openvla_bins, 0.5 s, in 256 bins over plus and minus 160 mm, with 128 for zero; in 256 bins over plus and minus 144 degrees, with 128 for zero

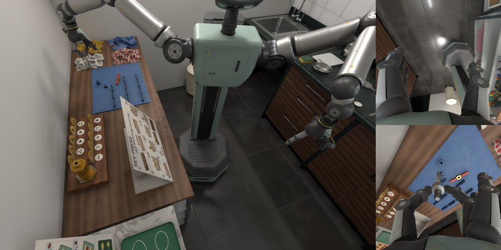R -651 -452 1138, -5 61 79, 39 -72 58, 23, tips 0 -22 145, 23 83 144, 0 18 146, -23 79 145. L 534 84 837, -4 61 79, -100 -4 -2, 126, tips 0 76 145, 23 -74 147, 0 -74 147, -23 -74 147. Base. Camera 1706, 4 -61 -79

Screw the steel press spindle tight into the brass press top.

149 191 67 129 121 118 16 128 128 128 128 128 128 128 128 128 128 128 128 128 128 128 128 128 128 255 128 128 128 128 128 128 128 128 128 128 128 128 128 128 128
